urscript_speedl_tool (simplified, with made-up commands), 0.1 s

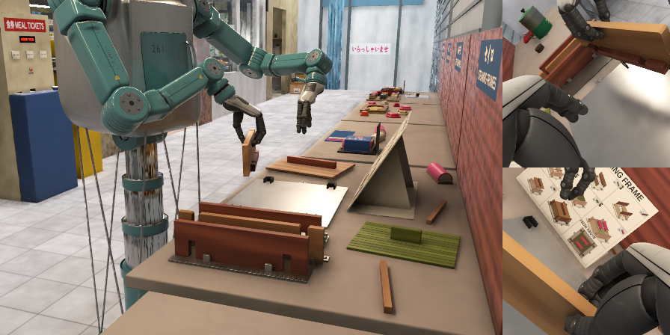R -6 267 1356, 3 100 3, 100 -3 -4, 10, tips 17 35 124, 22 59 125, 5 60 124. L 170 249 1515, -1 100 -1, 33 1 94, 96, tips 15 10 124, 21 -102 125, 4 -104 126. Base. Camera 456, 0 25 97, 100 0 0

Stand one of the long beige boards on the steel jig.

right: speedl(in_tool([0.146, -0.011, 0.185, -0.10, -0.05, 0.68]), a=5)
right: rq_move(255)
right: set_thumb([0.000, 0.000, 0.000])
right: set_index([0.000, 0.000, 0.000])
right: set_middle([0.000, 0.000, 0.000])
left: speedl(in_tool([0.000, 0.000, 0.000, 0.00, 0.00, 0.00]), a=5)
left: rq_move(0)
left: set_thumb([0.000, 0.000, 0.000])
left: set_index([0.000, 0.000, 0.000])
left: set_middle([0.000, 0.000, 0.000])
set_base([0.000, 0.000, 0.00])
